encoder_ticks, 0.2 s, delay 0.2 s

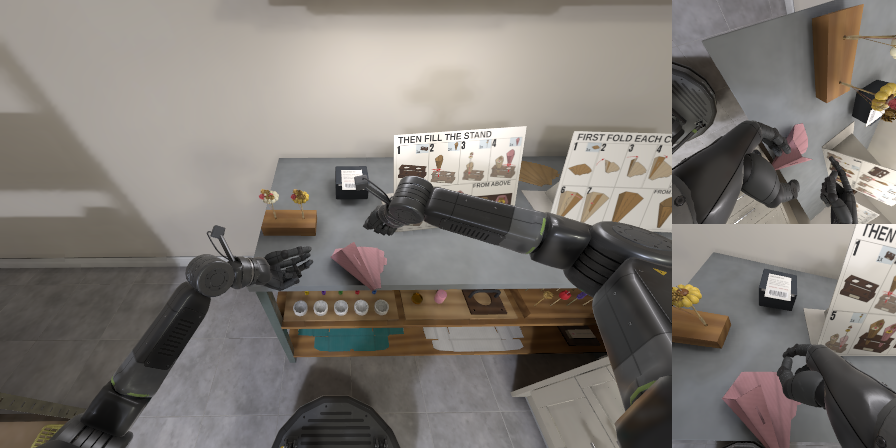R joints 71 37 -84 99 53 -68 93, 505 -87 107, -14 39 -91, 92 -29 -26, 0, tips 33 78 94, 29 109 121, 5 40 64, -10 38 58, -22 38 55. L joints 7 28 -19 114 57 -60 133, 439 73 117, 40 -92 2, -21 -7 98, 41, tips 15 -18 124, 24 -72 125, 6 -78 125, -9 -40 66, -21 -39 59. Torso joints 388. Base. Head 0 47. Camera 72 0 629, 68 0 -73, 0 -100 0
2852,2465,1094,3175,2650,1273,3107,0,33,78,94,29,109,121,5,40,64,-10,38,58,-22,38,55,2130,2364,1829,3344,2701,1363,3563,41,15,-18,124,24,-72,125,6,-78,125,-9,-40,66,-21,-39,59,388,0,0,2048,2045,2585

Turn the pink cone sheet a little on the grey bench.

2769,2552,1127,3270,2568,1359,3310,0,33,78,94,29,109,121,5,40,63,-10,38,58,-21,38,55,2268,2419,1792,3231,2878,1252,3360,29,15,-25,124,24,-65,125,6,-69,125,-10,-40,65,-21,-39,59,387,0,0,2048,2046,2585
